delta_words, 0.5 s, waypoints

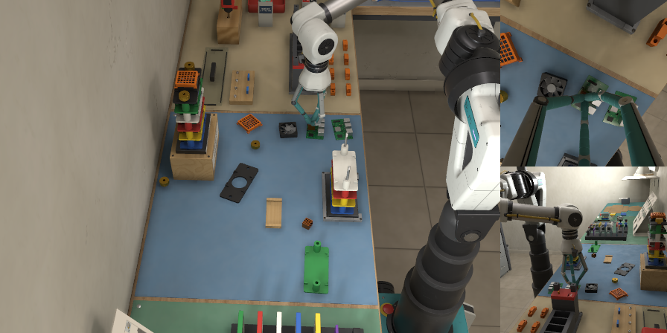R 147 1252 1249, -1 100 0, 99 1 -12, 0, tips 0 -3 198, 5 4 198, -4 4 198. Base. Camera 1283, -2 76 65, 100 2 0

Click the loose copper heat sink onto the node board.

R right 16 up 7 near 1 tipright 1 open 22t500517494i479487491m520486491 B500500500
